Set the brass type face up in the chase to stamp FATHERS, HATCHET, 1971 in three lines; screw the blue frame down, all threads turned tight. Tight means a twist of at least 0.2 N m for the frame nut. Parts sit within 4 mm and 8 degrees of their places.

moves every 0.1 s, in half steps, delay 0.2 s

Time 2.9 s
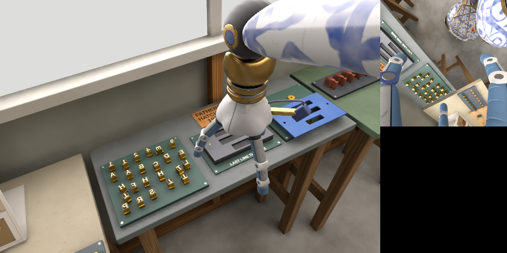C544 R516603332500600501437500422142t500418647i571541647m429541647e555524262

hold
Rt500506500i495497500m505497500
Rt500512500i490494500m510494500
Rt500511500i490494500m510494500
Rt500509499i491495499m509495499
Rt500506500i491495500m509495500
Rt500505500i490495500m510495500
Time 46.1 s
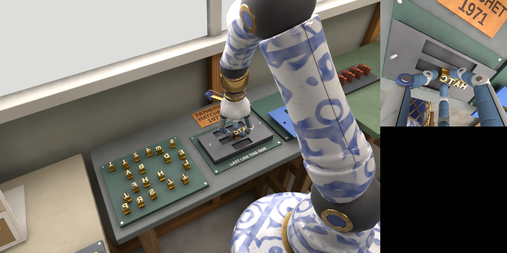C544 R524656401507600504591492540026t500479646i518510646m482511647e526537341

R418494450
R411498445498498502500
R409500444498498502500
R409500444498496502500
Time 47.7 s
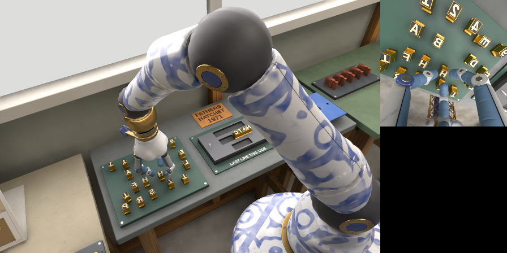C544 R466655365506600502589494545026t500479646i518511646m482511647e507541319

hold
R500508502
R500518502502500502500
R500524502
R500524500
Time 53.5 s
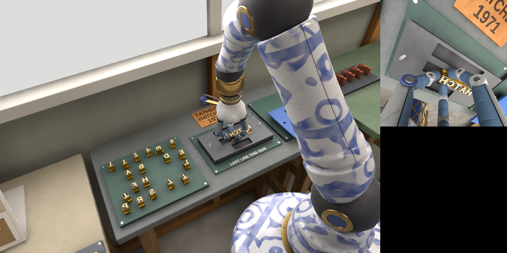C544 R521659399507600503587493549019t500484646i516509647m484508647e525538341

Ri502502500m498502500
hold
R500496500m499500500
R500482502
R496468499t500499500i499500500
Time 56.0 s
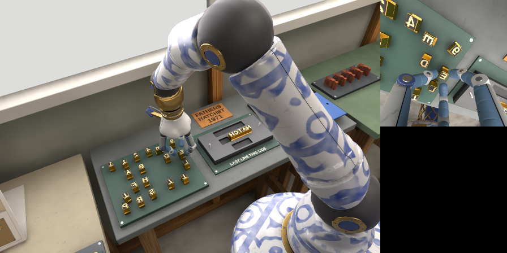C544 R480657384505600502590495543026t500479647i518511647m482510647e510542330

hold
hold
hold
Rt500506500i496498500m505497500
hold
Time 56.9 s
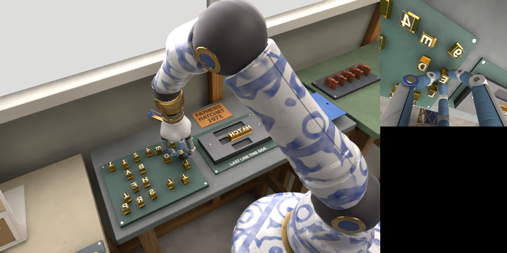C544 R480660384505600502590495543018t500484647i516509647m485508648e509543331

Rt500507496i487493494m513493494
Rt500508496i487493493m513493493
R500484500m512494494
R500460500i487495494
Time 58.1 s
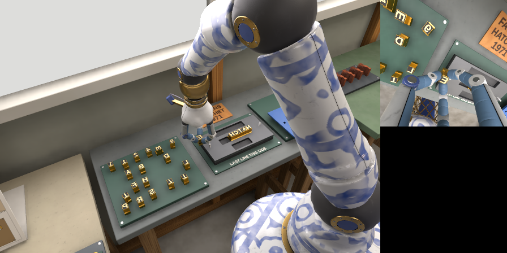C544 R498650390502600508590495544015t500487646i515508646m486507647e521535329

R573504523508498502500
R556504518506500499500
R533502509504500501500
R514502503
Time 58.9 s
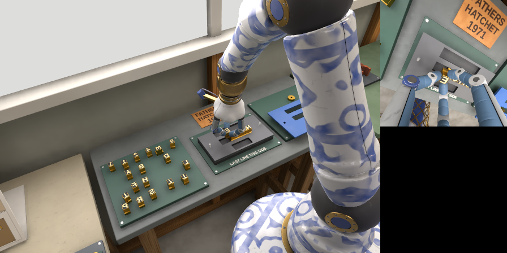C544 R517651396499599515589494545015t500487646i515508647m486507647e531531331

R500512500
R500522500498500498500
R502524500
R504520499
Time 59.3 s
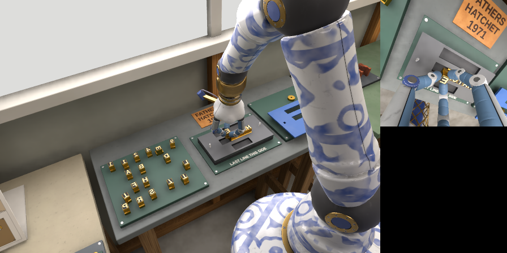C544 R517653396500599516589493545015t500487646i515509646m486507647e531531332

R505512497
R503506496
R500504500493500496500
R497506504485500493500
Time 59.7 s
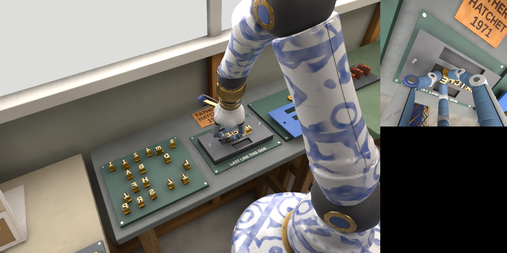C544 R518656396500599515589493545015t500487646i515509646m486507647e528533334

R497510505483502492500t500505497i486496494m513496494
R499514506485502493500
R501510504491500494500
hold
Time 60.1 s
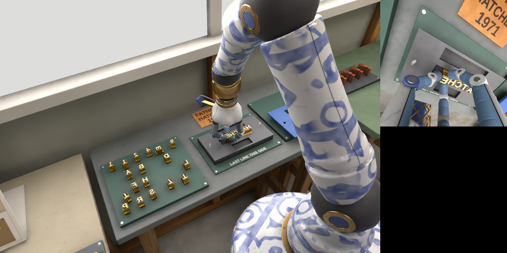C544 R517658397504600507589493545015t500487646i515508646m487508647e525536338

hold
Rt500504498i490497496m510497496
Rt500501500i496499499m503499499
Rt500499500i501500500m499500500
Rt500499500i501501500m499501500
Rt500498500i501501500m499502500
Rt500498500i502502500m498502500
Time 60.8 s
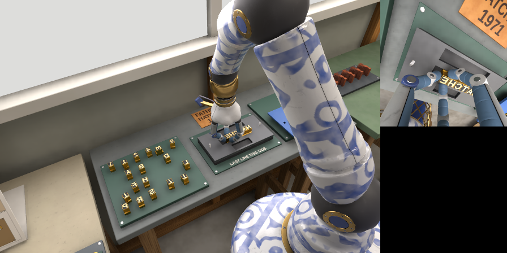C544 R517659397507600503589492545016t500486646i516508646m485507647e523538340

Rt500497500i502502500m498502500
Rm498502500
Rt500497500
Rt500497500i499500500m499501500
R500496500
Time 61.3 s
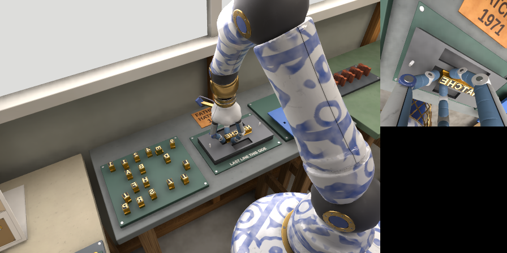C544 R518659397507600503589492545024t500483646i519511646m483510647e523538340

R500482502t500498501
R498468500498496500500
R490474488498472500500
R478486477500442500500
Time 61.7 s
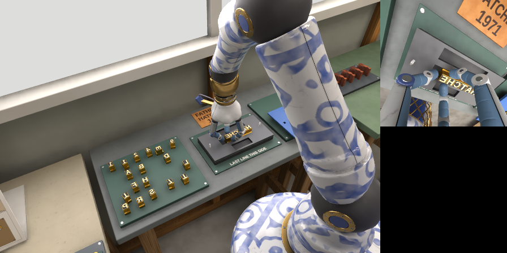C544 R517656397507600503589492545026t500479646i518510646m482510647e523537339

R470492467500416500500
R465492462500400500500
R461494459498392500500
R461498459498392500500
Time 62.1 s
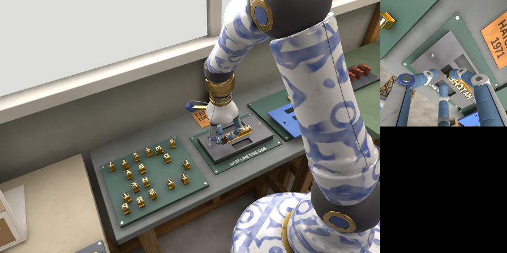C544 R513653392505600506559492581026t500479647i518510646m482510647e528534335

R461500459498392500500
R461498459498392500500
R461498459498390502500
R463500460498392502500
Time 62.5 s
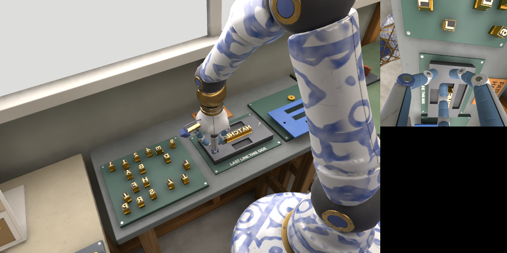C544 R504653383501600508483493598026t500479647i518510646m482510647e532531332

R463500460498392500500
R461500459498390500500
R461500461498390500500
R461502461496390499500
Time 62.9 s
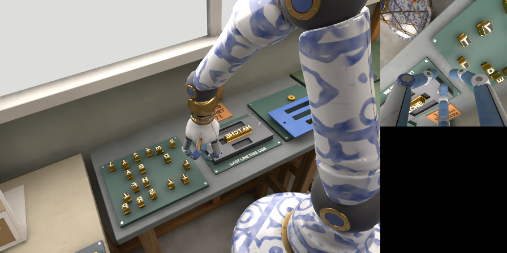C544 R497653376496600506424493565026t500479647i518510646m482510647e535530331

R461506459496392499500
R463508462496394499500
R470506469498416500500
R478504479498442502500
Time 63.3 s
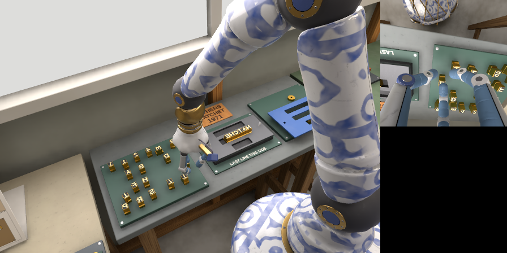C544 R488654366495600500402495481026t500479647i518510646m482510647e535530333

R490504488498470502500
R496502497500490500500
R500500500
hold
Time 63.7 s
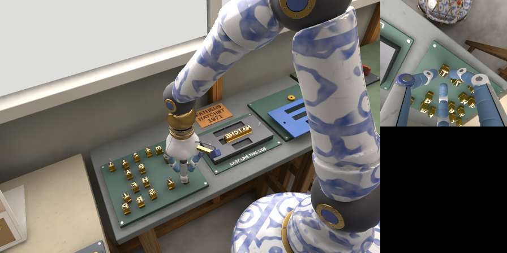C544 R484655362496600497415495447026t500479647i518510646m482510647e533532335

hold
R500510500500504502500
R498520498500506502500
R498526498
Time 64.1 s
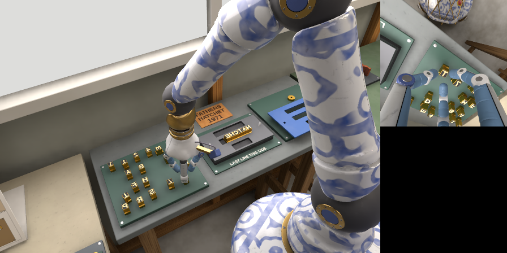C544 R484655362496600497416495447026t500479647i518510646m482510647e533532335

R500524498
R500514500
R500504500
hold
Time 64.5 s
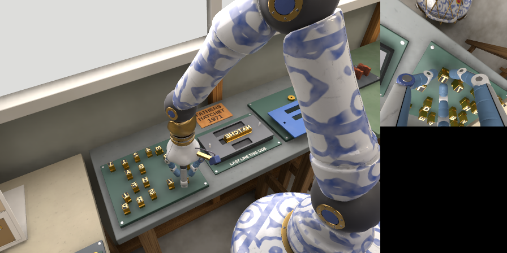C544 R484660362495600497414494449026t500479647i518510646m482510647e531533338

hold
Rt500503500i498499500m503499500
Rt500506500i496498500m505498500
Rm505497500
Rt500506500i496498500m505497500
Rt500506500i501500500m500500499
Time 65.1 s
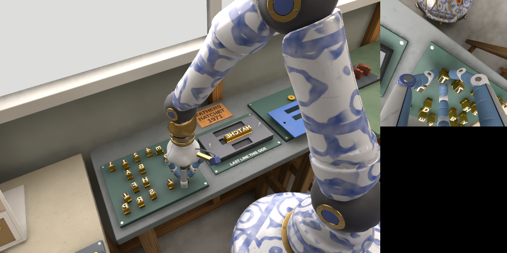C544 R484660362495600497414494449022t500482647i517510646m484509647e531534338

Rt500503498i496498498m505498497
Rt500505497i491495496m510495495
Rt500506495i486492493m514493493
R500494500i487494494m513494494
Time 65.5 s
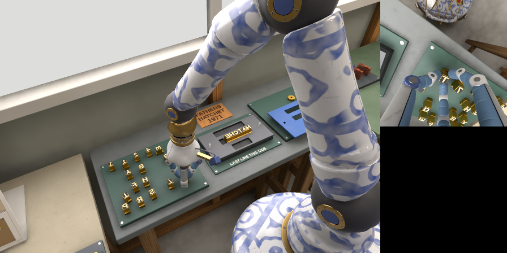C544 R484660362495600497414494449017t500487647i517509647m485509647e531534338

R500474500m512495494
R502454502500504500500t500506497
R510458510500528500500
R518472520502558500500
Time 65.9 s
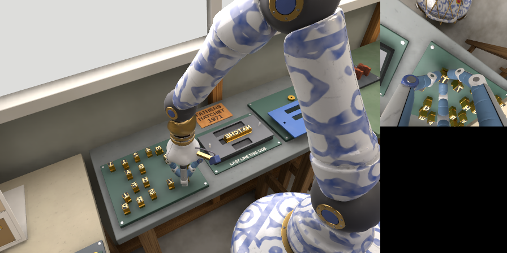C544 R484658362495600497414494449015t500487645i515508646m486507646e532533337

R527484528502584500500
R531486535504600503500
R535488538504606503500i487496494m512496495
R535492536504608503500
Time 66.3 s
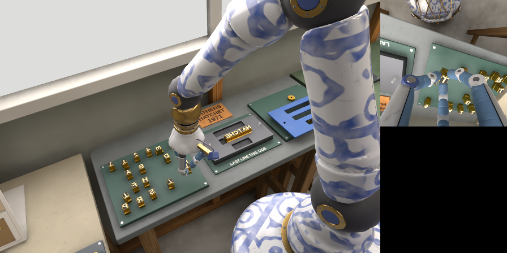C544 R487651365494600500402494484015t500487645i515508646m486507646e536530332

R535496538503608505500
R535500538503608507500
R535500536503608507500
R533500536503608507500t500505498i487496493m513496494
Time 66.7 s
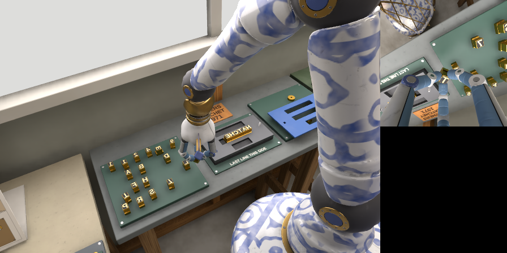C544 R494650374494600507419490558015t500487645i515508646m486507647e538528329

R533500536502608509500
R533500538502606509500
R533500538500606510500
R533500538500608510500
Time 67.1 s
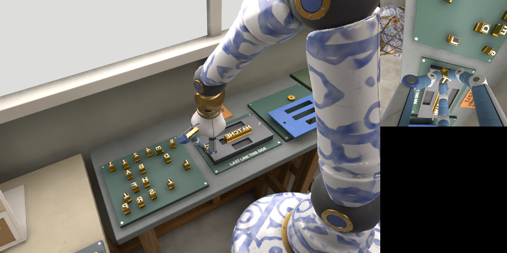C544 R502650382496599513485487598015t500487646i515508646m486507647e537528328

R535502538501606513500
R533504536501602513500
R527504528500582510500
R518502520501558506500
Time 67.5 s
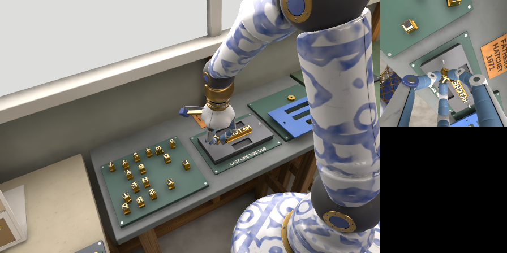C544 R509650390498599515560489579015t500487646i515508646m486507647e535529329

R510500510502530502500i487496494m514497494
hold
hold
R500500500500500500500
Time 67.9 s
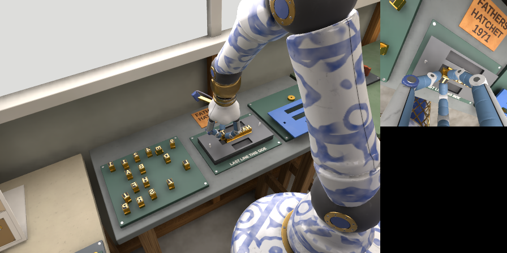C544 R513651394499599515589494546015t500487646i515508646m486507647e532531331

hold
R500502500
R498512502499502496500
R498522502498504491500t500504498
R500522502500502492500
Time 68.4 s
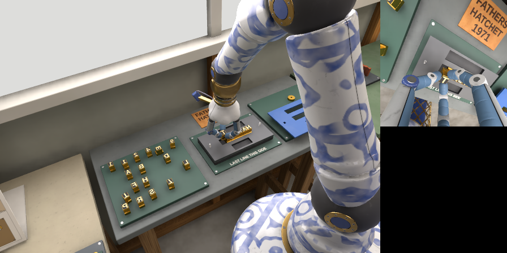C544 R514651394500599515590493544015t500487646i515508646m486507647e532531331

R502514500
R504506501i487497494m514497493
R504502501t500504499
R502502500
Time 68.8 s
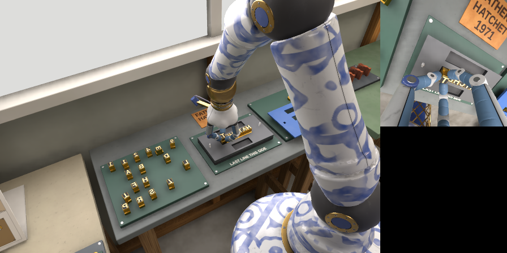C544 R514655395504599515590490543015t500487646i515508646m486507647e527533333

R500504498
R498504498
R501504496498500500500m514498494
R500504500493500496500t500503498
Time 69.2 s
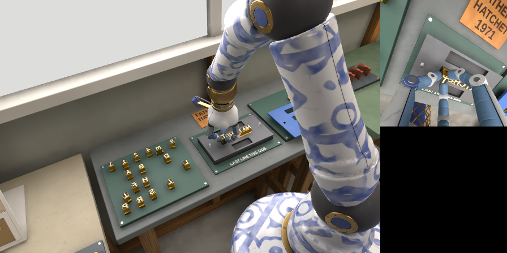C544 R514656395504599515590490543015t500487646i515508646m486507646e527533333

R499506504487500493500i486497494
R497510505483500492500
R497512505483500492500
R499510504
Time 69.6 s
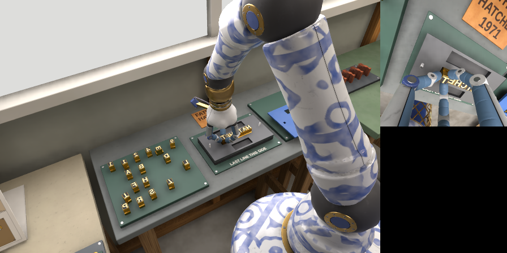C544 R514657395507599510589489544015t500487646i515509646m487508646e525535335

R500504502496500499500
hold
hold
Rt500502500i489497496m511498496
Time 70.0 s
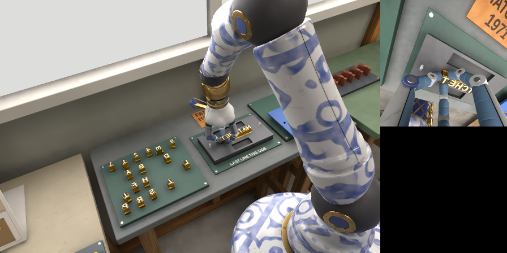C544 R513658395510599502589490544015t500487645i515509646m487508646e522538339

Rt500501500i496499499m504499499
Rt500499500i501500500m499500500
Ri501501500m499501500
Rt500498500i501501500m499501500
Rt500497500i502502500m499502500
Rt500496500i502502500m498502500
Rt500496500m498502499
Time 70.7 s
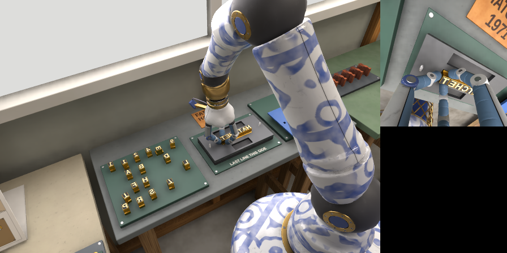C544 R513659395510599502589490544018t500486646i517509646m484509647e522538339

Rt500496500i500500499
Ri498499500
R500496500
R500482500i499499500
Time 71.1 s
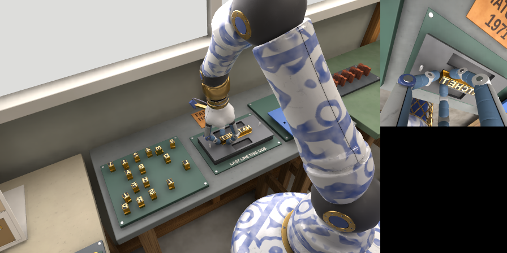C544 R513659395510599502589490544024t500483645i519511646m483510646e522538339

R498470498500496500500
R484474487500472498500t500500501
R467484473500442498500t500499501i501500500
R454492458500418498500i501501501
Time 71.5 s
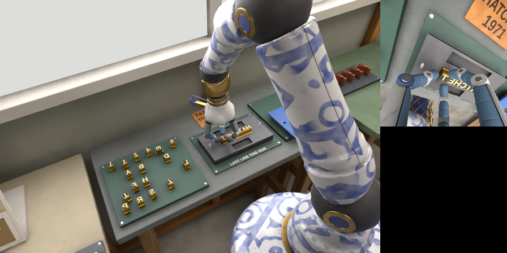C544 R513656395510599502589490545024t500481645i517510646m482511646e524536338

R445494452498402500500
R442496447498394500500t500499500
R442498447498392500500
R442500447498392500500
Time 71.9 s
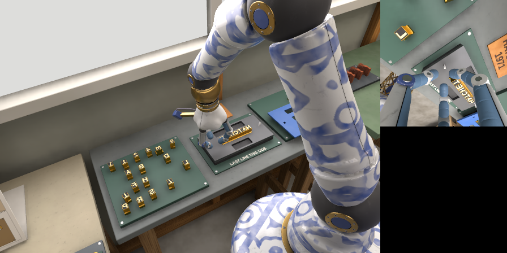C544 R504653387509599508551489585025t500480646i518510647m482511646e527533332

R441500449496394499500
R441500449496394497500
R441498449496394499500
R441498449496394499500
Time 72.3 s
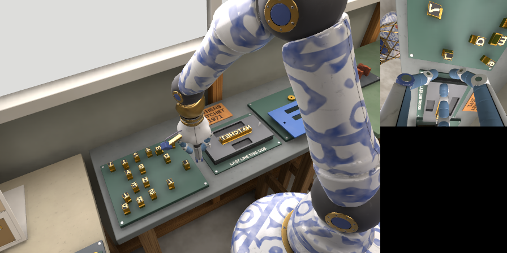C544 R493653377503599511484489598026t500479646i518511647m482511646e529531329

R441500449494392499500
R441502449494392499500
R439502449494392499500
R441504449494392499500
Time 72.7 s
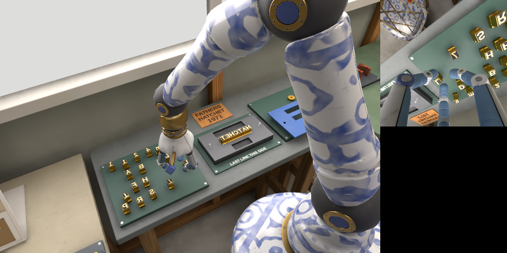C544 R479653365496600508414493551026t500479646i518511647m482511646e529532330

R443506451494398499500
R453508462494416499500
R466508475496442501500
R484504487496470501500
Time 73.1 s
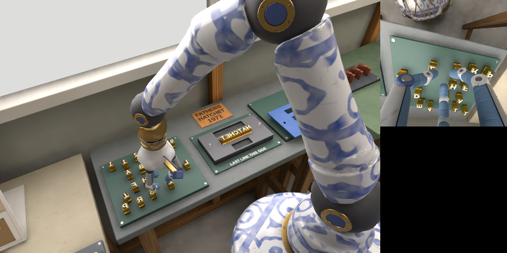C544 R466654354495600501403495475026t500479646i518511647m482511646e525535334

hold
R500500500500498500500
hold
hold
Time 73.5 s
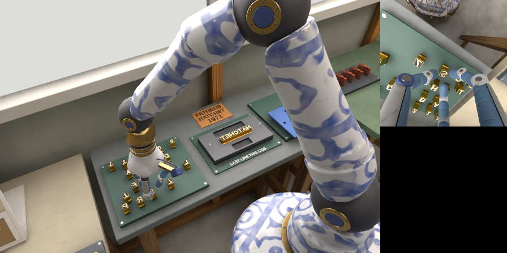C544 R462655350495600497414494450026t500479646i518511647m482511646e522537337

R500508500
R498518498
R498524498
R500524498
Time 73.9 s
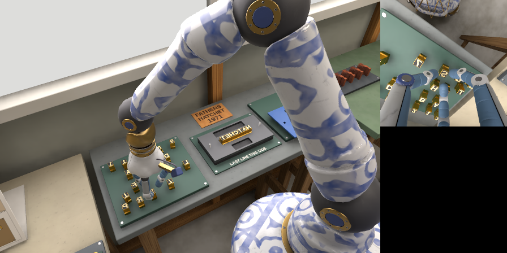C544 R462655350495600497414495450026t500479646i518511647m482511646e522537337

R502516500
hold
hold
hold
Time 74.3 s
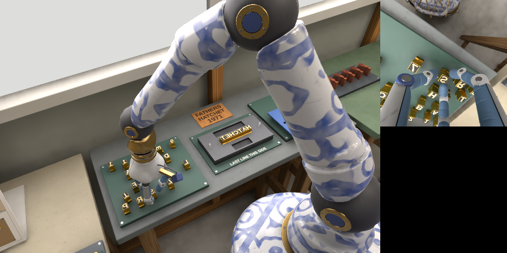C544 R461660350495600497414495450026t500479646i518511647m482511646e519539338

Rt500502501i497498500m501499501
Rt500504501i495497500m503498501
Rt500505500
Rt500506500i495497500m505497500
Rt500506499i499500499m501499499
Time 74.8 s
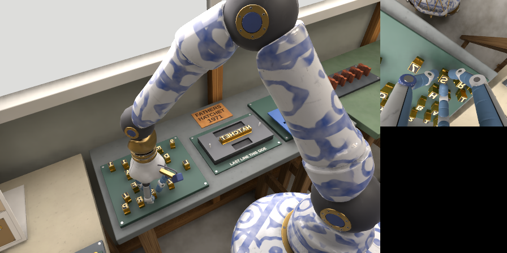C544 R461660350495600497414495450021t500482647i515509647m483510647e519539338

Rt500501500i497499499m503499499
Rt500503498i493496497m507496497
Rt500506496i489493494m512493494
R500496500t500508496i486492493m514492493
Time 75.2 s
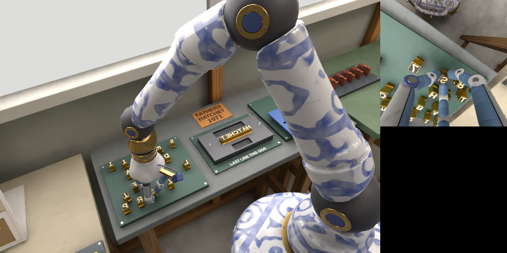C544 R461660350495600497414495450018t500485647i515509647m484509647e519539338

R500474500t500508496i487494493m513494493
R504452503
R517452518502502502500
R535466538
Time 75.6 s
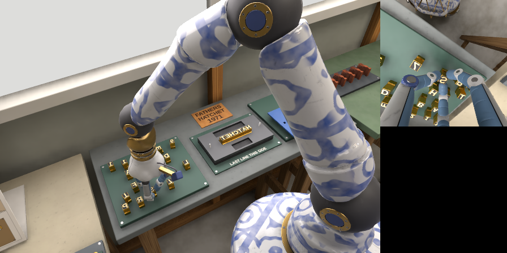C544 R461658350496600497414495450015t500486646i514507647m485508647e520538338

R552480556504502501500
R562486566506502501500
R565492569506502501500
R565498571504502503500
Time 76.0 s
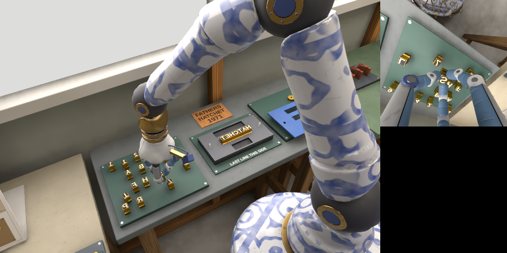C544 R470650359494600500413495451015t500486646i514507647m485508647e529534336

R565500571504502503500
R567500571506502501500
R567498571506502501500
R565500569506502501500
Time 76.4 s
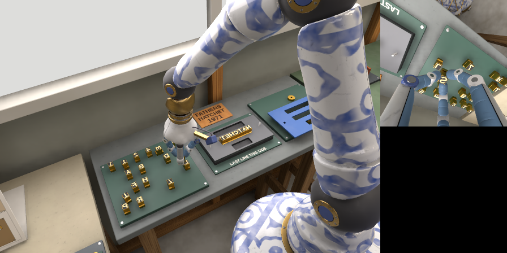C544 R484650374492600503413494452015t500486646i514507647m485508647e537532338

R565500571506504501500
R565500569506504501500
R565502569505502503500
R563504568505502503500
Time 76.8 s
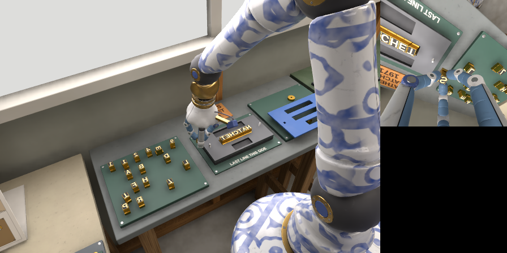C544 R498650389491599507412495453015t500486646i514507647m485508647e543531341

R550504555i487496494m513495494
R535504538
R519502518502502500500
hold
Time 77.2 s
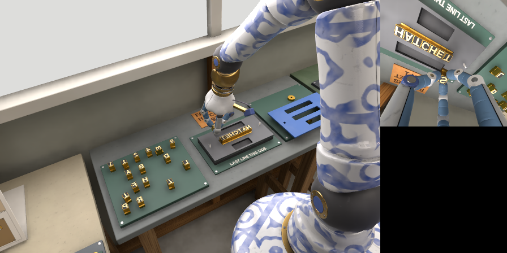C544 R510650402489599509411494454015t500486646i514507647m485508647e548533346

R500498500502500498500
hold
hold
R496512497500498502500
